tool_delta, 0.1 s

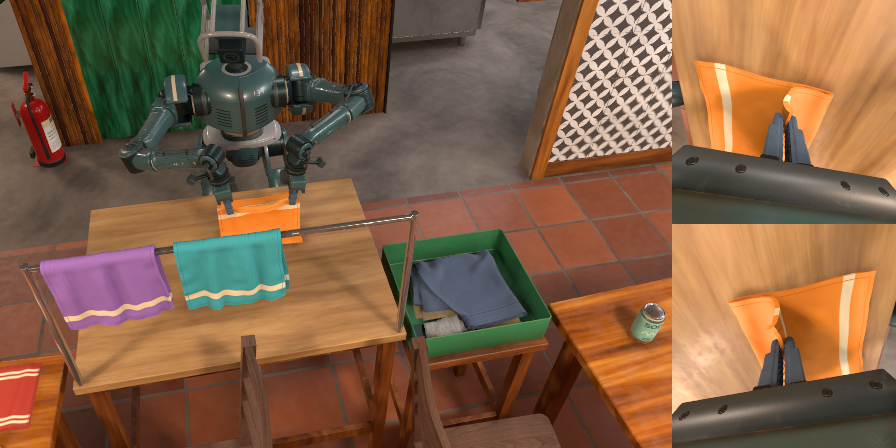R -312 1329 1447, 13 99 2, -22 1 97, 4. L -119 1330 1496, -12 99 -2, 22 1 -98, 5. Base. Camera 2242, 1 69 72, 100 -1 0

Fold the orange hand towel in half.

R500522500506499498496 L500477499494499501495 B500500500
